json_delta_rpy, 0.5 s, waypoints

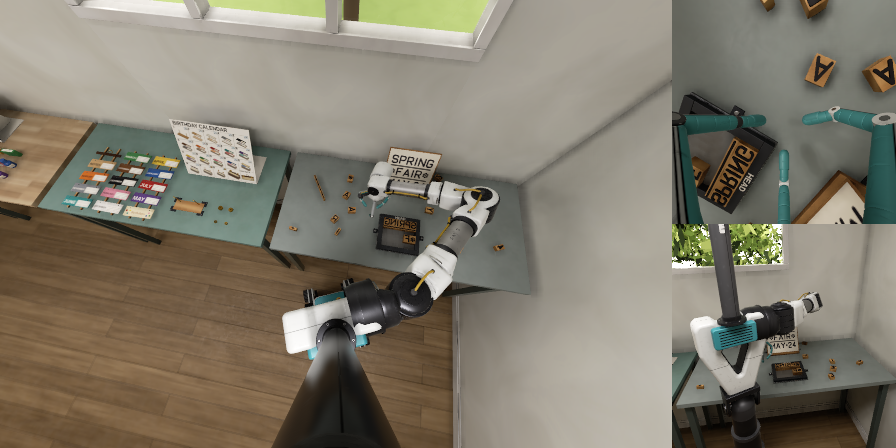R 469 -314 49, -11 5 -99, 91 -40 -13, 57, tips 0 -35 179, 31 18 180, -31 18 179. Base. Camera 33 -24 1123, 35 -8 -93, -24 -97 0

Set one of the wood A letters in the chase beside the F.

{"arm": {"position": {"x": 98.5, "y": 68.5, "z": -1.6}, "rotation": {"roll": -2.5, "pitch": -5.1, "yaw": 53.4}, "thumb": {"thumb_x": 0.0, "thumb_y": 0.0, "thumb_z": 0.1}, "index": {"index_x": 0.0, "index_y": 0.2, "index_z": -0.1}, "middle": {"middle_x": 0.0, "middle_y": -0.1, "middle_z": 0.1}}, "base": {"forward": 0.0, "left": -0.1, "turn_left": 0.0}}
